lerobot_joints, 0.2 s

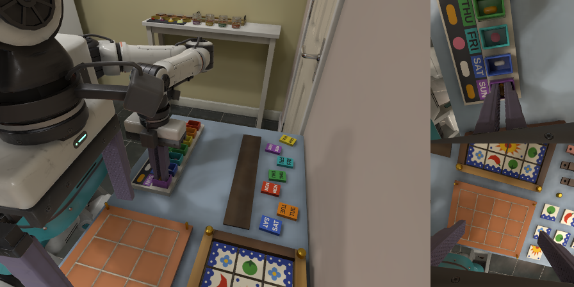R joints 123 52 -83 119 -55 108 -107, 318 -209 224, 0 0 -100, 0 -100 0, 128. L joints 86 29 -79 131 -87 96 6, 285 72 38, -1 -4 -100, 99 -11 0, 9. Torso joints 242. Base. Camera 474 -357 504, -9 78 -62, 99 14 3
{"right_j1.pos": 122.6, "right_j2.pos": 52.2, "right_j3.pos": -82.6, "right_j4.pos": 118.7, "right_j5.pos": -55.1, "right_j6.pos": 107.9, "right_j7.pos": -106.6, "right_grip.pos": 100, "left_j1.pos": 85.9, "left_j2.pos": 29.5, "left_j3.pos": -79.4, "left_j4.pos": 131.5, "left_j5.pos": -87.0, "left_j6.pos": 96.5, "left_j7.pos": 5.6, "left_grip.pos": 7, "t1.pos": 241.9, "forward.pos": 0.0, "left.pos": 0.0, "turn_left.pos": 0.0}

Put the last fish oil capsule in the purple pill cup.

{"right_j1.pos": 122.6, "right_j2.pos": 52.2, "right_j3.pos": -82.6, "right_j4.pos": 118.7, "right_j5.pos": -55.1, "right_j6.pos": 107.9, "right_j7.pos": -106.6, "right_grip.pos": 100, "left_j1.pos": 85.5, "left_j2.pos": 27.2, "left_j3.pos": -81.8, "left_j4.pos": 130.6, "left_j5.pos": -88.9, "left_j6.pos": 97.2, "left_j7.pos": 6.8, "left_grip.pos": 6, "t1.pos": 241.9, "forward.pos": -0.1, "left.pos": 0.0, "turn_left.pos": 0.0}
